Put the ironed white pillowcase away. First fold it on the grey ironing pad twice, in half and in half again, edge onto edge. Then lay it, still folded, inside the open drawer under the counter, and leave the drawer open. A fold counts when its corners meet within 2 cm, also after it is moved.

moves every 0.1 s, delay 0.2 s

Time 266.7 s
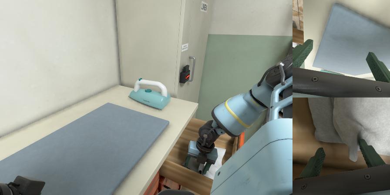C524 R553651374485599505594515470070e591533339 L453591301517582554405500531110e409568206 E441525

R508473505497513494493e501485493
R509474507497515493500
R510475508497516493500
R508482506497516495500
R506488506499517497497
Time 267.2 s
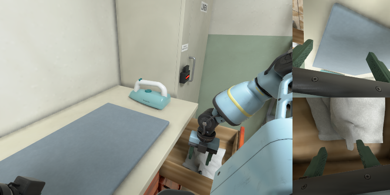C524 R556638376495600502589506455060e591524336 L453592301517582554405500531110e408568206 E441525

R504492505500517498500
R504492504501517498500
R503492504501517498500
R503493504500517499497
R504493505500517499500
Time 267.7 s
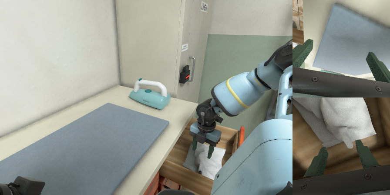C524 R560631379502600501571499429057e589520335 L453592301517582554405500531110e408568206 E441525

R504493505501517499500e498497499
R503493504501517498500e498497499
R503493504501518498500
R504493505501518499500
R504493505500517499496
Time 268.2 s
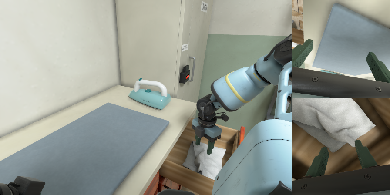C524 R562627381505600500544498410054e587517334 L453592301517582554405500531110e409568206 E441525

R503493505500517498500
R503493504501517498500
R503493504501517499500
R504493504501517499497
R504493504500517499500
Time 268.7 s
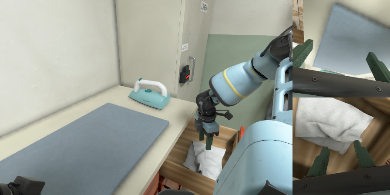C524 R564623384508600499513498401050e584515335 L453591301517582554405500531110e409568206 E441525

R504493505500517498500
R503493505501517498500
R503493504501517499500
R503493504501517499500e498499500
R503494504500516499497
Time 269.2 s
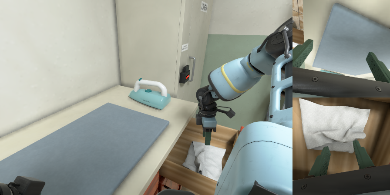C524 R566620386510599497480499402047e581512335 L453592301517582554405500531110e409568206 E441525

R502497503500510499500
R501499501
hold
hold
R500500500
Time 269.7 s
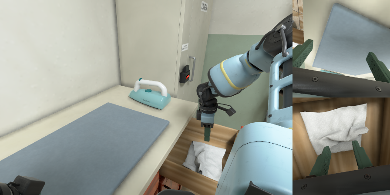C524 R567617388511599495459500409044e580512335 L453591301517582554405500531110e409568206 E441525

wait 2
R500508502500493501504
R500516504500486502507
R500520505500483502500
R500519505500483502503
R500518505500483503500
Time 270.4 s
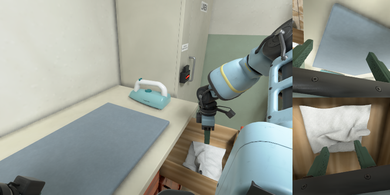C524 R567621389510599497472499404051e581514336 L453591301517582554405500531110e409568206 E441525

R500518505500483503503
R500519505500484502500
R500519505500484502503
R500519504500483502500
R500519504501483502503
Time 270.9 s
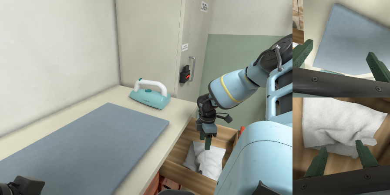C524 R567631391506600499503499400060e584523339 L453591301517582554405500531110e409568206 E441525

R500519504501484503500
R500518504500484503500
R500518504500485502500
R500518503500487501500
R501516502500492501500
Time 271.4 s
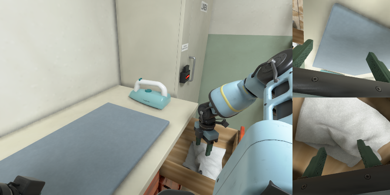C524 R566642394501600501534500406063e587531342 L453591301517582554405500531110e409568206 E441525

R501515500500497501497
R501515499
R500514498
R500511499
R500508500
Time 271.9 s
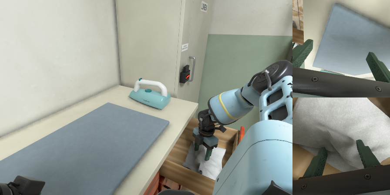C524 R567650394499600501543501410060e587539344 L453591301517582554405500531110e409568206 E441525

R500507501
R500507500
hold
hold
hold
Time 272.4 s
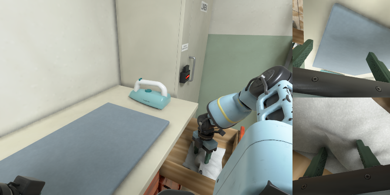C524 R567655394499600501543501410060e586542345 L453591301517582554405500531110e409568206 E441525

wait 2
R500501500
R500501500500500500506
R500501501
R499501503500500500505
R499501503
R499501503500500500505
